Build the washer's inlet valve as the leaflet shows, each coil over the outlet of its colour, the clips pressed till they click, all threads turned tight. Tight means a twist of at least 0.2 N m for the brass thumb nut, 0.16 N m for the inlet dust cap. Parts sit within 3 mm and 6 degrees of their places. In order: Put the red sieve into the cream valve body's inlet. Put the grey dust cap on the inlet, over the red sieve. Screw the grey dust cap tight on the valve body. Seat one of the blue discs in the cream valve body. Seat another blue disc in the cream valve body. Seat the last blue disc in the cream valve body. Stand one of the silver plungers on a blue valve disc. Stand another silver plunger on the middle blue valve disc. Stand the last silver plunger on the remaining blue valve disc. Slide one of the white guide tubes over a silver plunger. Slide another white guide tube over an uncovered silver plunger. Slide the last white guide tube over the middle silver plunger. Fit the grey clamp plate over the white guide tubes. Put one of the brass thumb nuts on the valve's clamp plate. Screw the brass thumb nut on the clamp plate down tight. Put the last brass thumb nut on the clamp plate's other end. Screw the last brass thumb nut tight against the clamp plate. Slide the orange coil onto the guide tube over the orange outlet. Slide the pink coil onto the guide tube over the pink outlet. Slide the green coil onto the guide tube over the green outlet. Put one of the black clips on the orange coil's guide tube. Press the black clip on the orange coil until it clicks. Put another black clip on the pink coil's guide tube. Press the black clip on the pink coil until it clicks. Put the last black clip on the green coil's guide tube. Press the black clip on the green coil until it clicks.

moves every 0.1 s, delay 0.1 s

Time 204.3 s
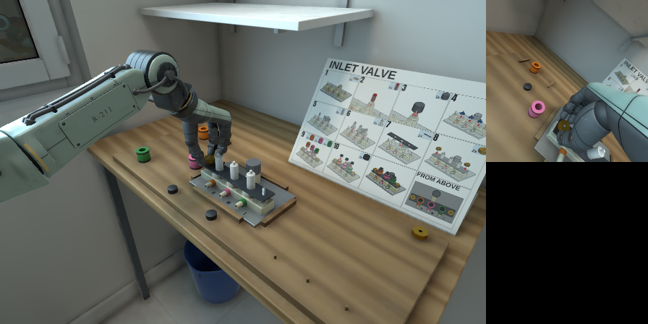C531 R478587406501600502549498587024t519533648i531577650m508578650r486551569e412542310

R501500500500472500500t500501500m500501500r501497508
R501500500500472500500t500500501m501500500r501498509
R501500500500470501500t500504500i500496500m500496500
R500500500500468501500t500505500i500495500m500495500
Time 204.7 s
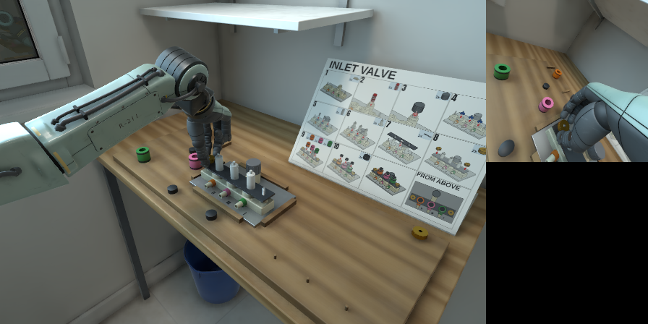C531 R478587406501600502505498600021t519535649i531576650m508576650r487548579e418541315

R500500500500471501500t500506500i500495500m500495500
R500500500500483501500t500502500i499500500m500500499
Rt500506498i499498499m500499499r500501499
Rt500511496i499496498m500496498r500500496
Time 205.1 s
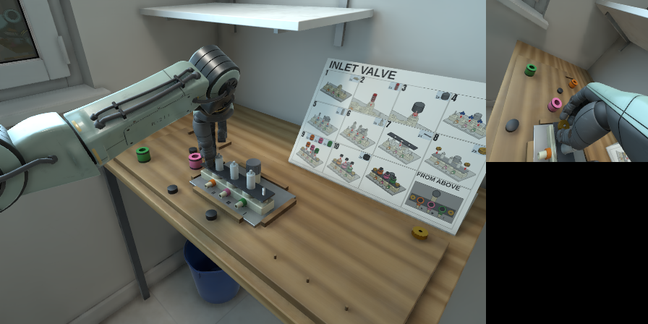C531 R478587406500600502484498599018t520537649i530574650m508574649r487548579e424539319

R500500500500504500500
R500500500500517500500t500508498i500497499m500497499r500500496
R499499500500528500500r500500497
R499499500500531500500r500500497
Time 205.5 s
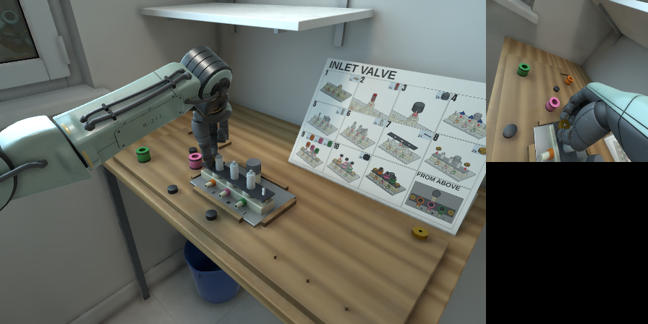C531 R478587406500600502508498600016t519538648i531573649m508574649r487548574e419541315

R499500500500530500500t501509498i499496499m500496499r500500497
R500500500500529499500t502510497m499495498r500501497
R500500500500528499500t502511497i499495499m499494498r500501497
R500499500500528499500t502512497i499494499r499501497
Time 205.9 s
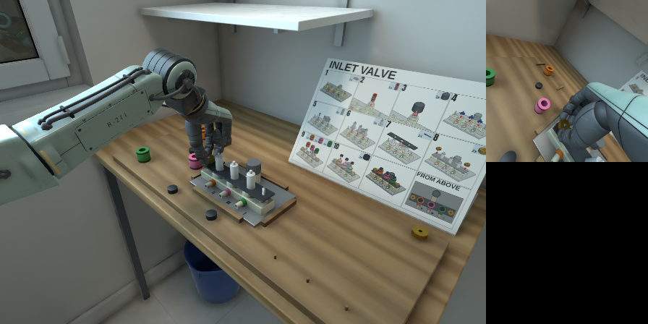C531 R478587406501600502555498583015t519538648i531573650m508573649r487549570e413542311

R500499501500527499500r499501498
R500500501500527500500i499494498r500501498
R500500500500528500500
R500500500500528500500r500502499
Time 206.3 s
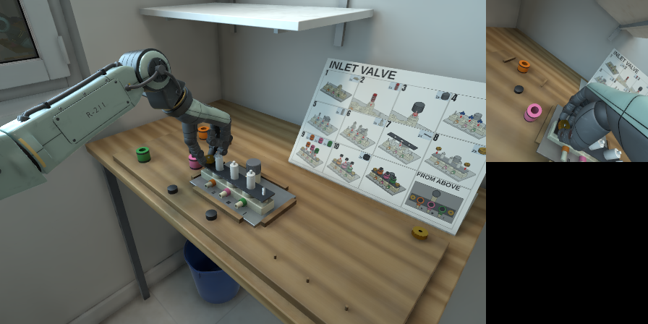C531 R478587406501600501582498557015t519538648i531573650m507573649r487550568e411542311

R500500501499529500500
R500500500499530500500
R500499500500527500500t501508498i499496499m500497499
R500499500500515500500t500502500i500499500m500499500r500499500
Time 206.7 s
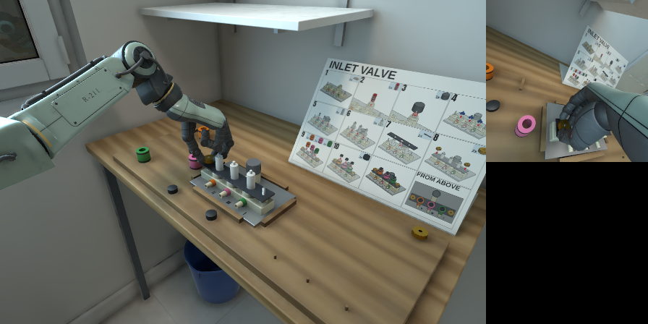C531 R478587407502600501599498514016t519538649i531573650m507573649r486552567e413541318

R500500500499500500500t500499500i500501500m500501500
R500500500499483500500
R500500499500471500500i500501500m500501500
R500500499501469500500t500499500i500501500m500501500
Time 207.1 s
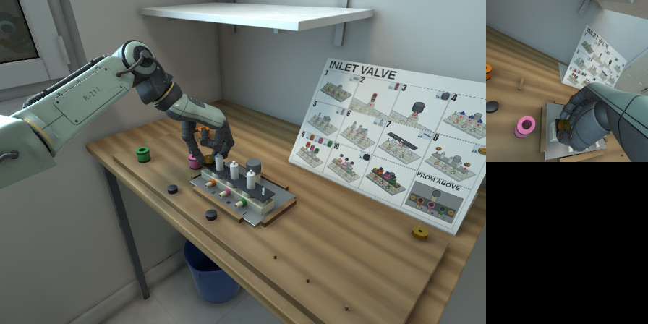C531 R478587406502600500593498536019t519536649i531575650m507574650r486551567e412541315

R500500500501471500500t500498500i500503500m500503500
R500500500500472500500t500498500m500503500
R500500500500473500500
R500500500501473501500r500499504
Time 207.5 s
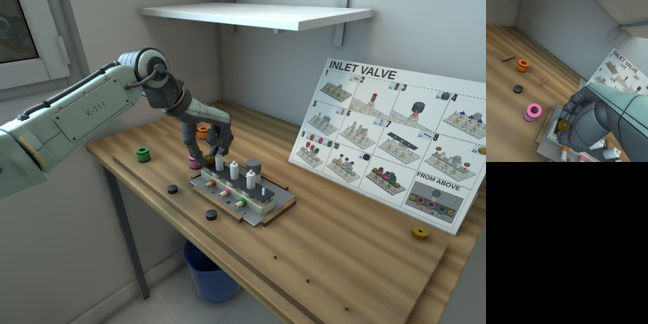C531 R478587406502600501569498573024t519534649i531577650m507578650r486551567e411542310

R501499499501472501500r500499506
R501499499500472500500m501500500r500499508
R500500500500472500500i499501500r500499507
R500501500500472501500t500502500i499499500r500499506
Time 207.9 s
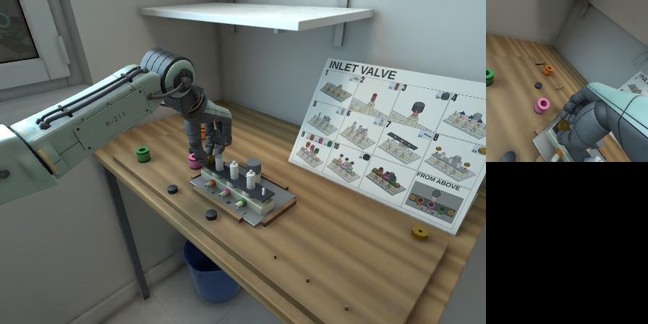C531 R478587406501600502526498596024t519534649i531578650m508578650r486549577e415541312

R501500500500471501500t500505500i500495500m500496500r500499504
R501500500500469500500t500505500m500495500
R501500500500473500500t500500499i500495500m500495500
R500500500500485501500t500502500i499499500m500500499
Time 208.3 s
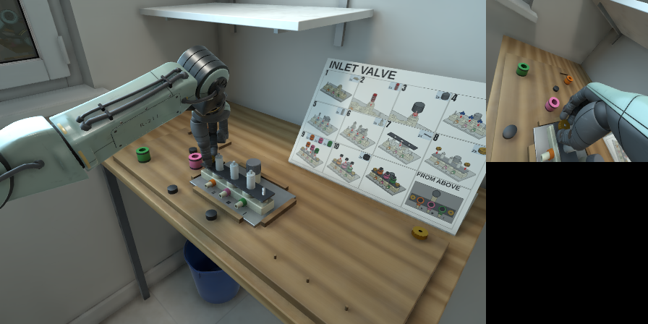C531 R478587407501600502485498599018t520536649i531574651m508574650r486548580e423540318

Rt500508498i499497499m500499499r500500499
Rt501513497i499495498m500497499r500500496
R500500500500507500500t501514496i499494498m500495499
R500500500500520500500i499494498m500495498r500500496
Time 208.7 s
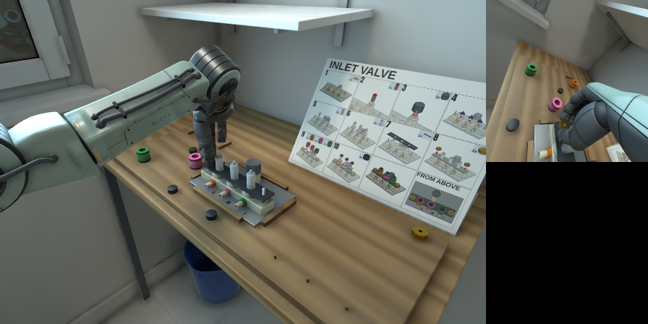C531 R478587406500600502488498599016t519538649i531573650m508574650r486548576e423540318

R499500500500529500500i499493498m499495498r500500497
R499500501500531500500r500500497
R500499501500530500500r500501497
R500500500500529499500
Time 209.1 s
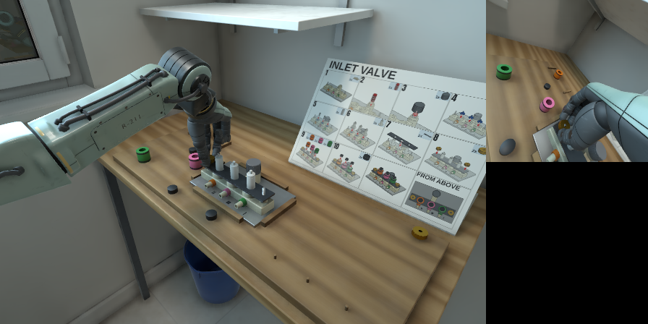C531 R478587406500600502538499592015t519538648i531573650m508573649r486549572e415541312

R500500500500528499500t503513497i499494498r500501497
R500499500500527499500
R500500500500527500500r500501497
R500500501500527500500
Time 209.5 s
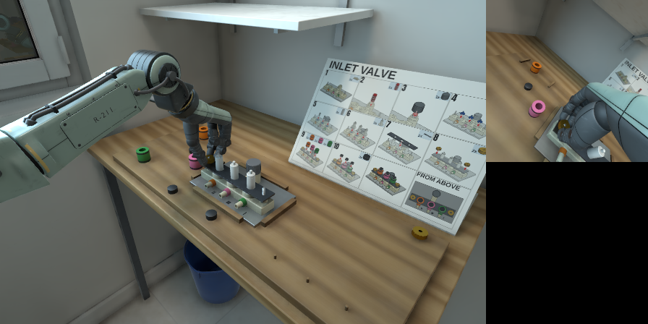C531 R478587406501600501573499568015t520539649i531573650m507573649r486550569e411542310

R500500501500527499500
R500500501500528500500t501512496r500501499
R500500501500530500500
R500500500499531500500
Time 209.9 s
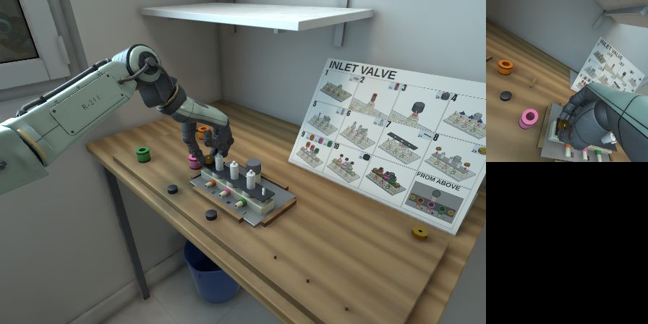C531 R478587407502600501595498530015t519539648i531573650m507573649r486551567e412541314

R500499500499525500500t501507498i499496499m500497499
R501499500500512500500t500501500i500499500m500499500
R501500500500496500500t500499500i500501500m500501500
R500500499499480501500
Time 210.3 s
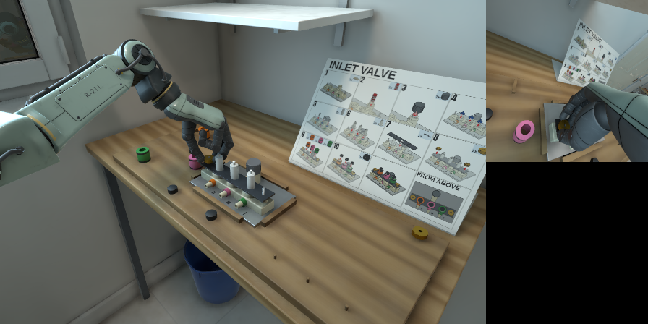C531 R478587407502600500598498522018t519536649i531574650m507574650r486551567e413541318

R500500499500471500500t501500500i500502500m500502500
R500500500500470500500m500502500
R500500500500471500500t500497500i500503500m500504500
R500500500501472500500
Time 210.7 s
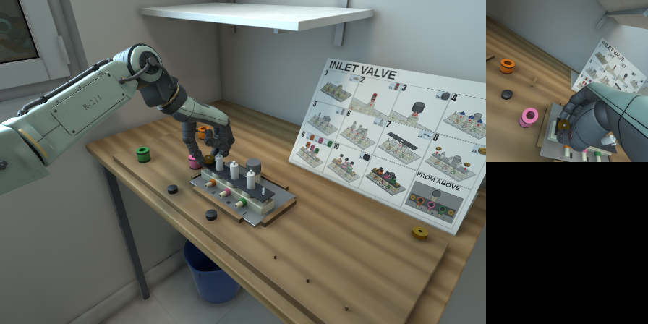C531 R478587407502600500582498558022t520535649i531576650m507577650r486551567e412542312

R500500499501472500500m500501500
R500500499501472500500r500498504
R500500500500473500500r500499506
R500500500500472501500r500499506
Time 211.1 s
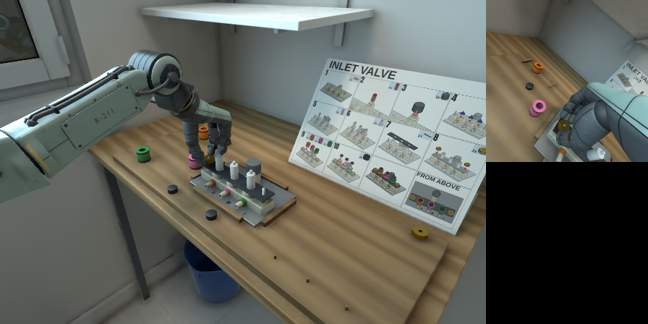C531 R478587406502600501550498587025t520533649i531578650m507578649r486550571e413542311

R500500500500472501500t500501500m501501500r500499507
R501500500500472500500t500502500i499498500m501499500r500498507
R501500500500470501500t500505500i499494500m500496500
R500500500500468501500t499505500r500500502
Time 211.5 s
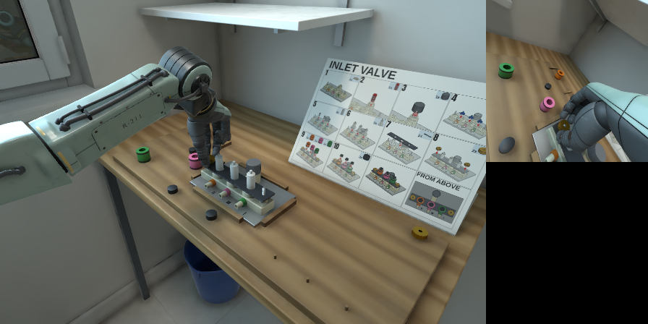C531 R478587406501600502507498600021t520535649i531575650m508576650r486548580e419541315

R501500500500475501500t499500500i500495500m500496500
R501500500500488501500t499502499i500498499m501500500
Rt500507498i500496498m500499499r500500499
Rt501512497i499495498m500497498r500500496
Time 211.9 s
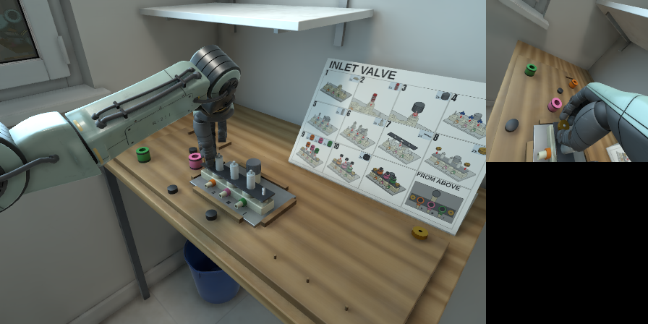C531 R478587407500600502484498599017t519537649i531573650m508574649r486548579e424539319

R499500499500509500500t501510498
R500500500500523500500r500500496
R499500500500531500500r500500497
R499500500500531500500t502510497i499494498m499496499r500500497
